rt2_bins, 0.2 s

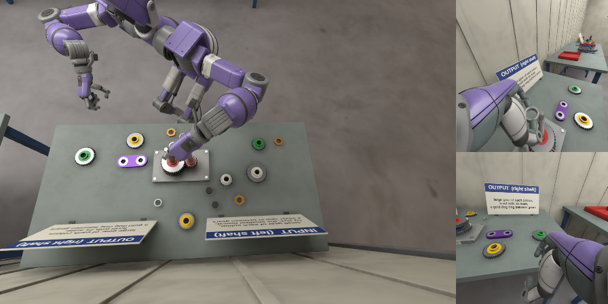R 437 -15 94, -12 46 -88, 97 24 -1, 28, tips 16 17 107, 16 77 107, 6 43 74, -10 40 66. L 428 420 239, 1 -49 -87, -100 -1 0, 16, tips 18 -25 107, 17 -67 108, 7 -45 62, -11 -44 56. Base. Camera 559 708 944, -31 -17 -93, -61 79 6

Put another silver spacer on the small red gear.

0 128 128 128 128 128 128 180 128 128 128 128 128 128 128 128 128 128 128 128 117 151 121 129 128 131 252 128 126 127 128 130 127 128 128 128 128 128 128 128 128 128
